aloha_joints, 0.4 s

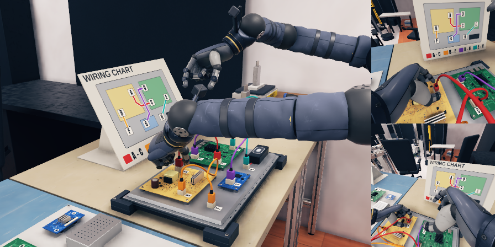R joints 100 3 -85 80 -121 66 -70, 604 181 244, 11 60 -79, 98 -21 -2, 40, tips 15 9 124, 15 84 126, 7 44 74, -10 40 66, -22 39 59. L joints 86 60 -94 71 128 -51 -5, 621 319 73, -18 -54 -82, -97 23 7, 16, tips 16 -25 125, 16 -68 126, 7 -43 68, -10 -41 60, -21 -40 55. Torso joints 635. Camera 383 1068 425, 26 -91 -31, -96 -28 0
[1.502, 1.043, -1.646, 1.240, 2.233, -0.888, -0.090, 0.17, 0.016, -0.025, 0.125, 0.016, -0.068, 0.126, 0.007, -0.043, 0.068, -0.010, -0.041, 0.060, -0.021, -0.040, 0.055, 1.747, 0.054, -1.480, 1.402, -2.117, 1.159, -1.224, 0.42, 0.015, 0.009, 0.124, 0.015, 0.084, 0.126, 0.007, 0.044, 0.074, -0.010, 0.040, 0.066, -0.022, 0.039, 0.059, 0.635]

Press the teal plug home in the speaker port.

[1.591, 1.032, -1.590, 1.123, 2.225, -1.063, -0.090, 0.17, 0.016, -0.024, 0.125, 0.016, -0.068, 0.126, 0.006, -0.043, 0.073, -0.010, -0.040, 0.065, -0.022, -0.040, 0.058, 1.747, 0.055, -1.481, 1.403, -2.117, 1.159, -1.224, 0.42, 0.015, 0.009, 0.124, 0.015, 0.084, 0.125, 0.007, 0.044, 0.074, -0.010, 0.040, 0.065, -0.021, 0.039, 0.059, 0.635]
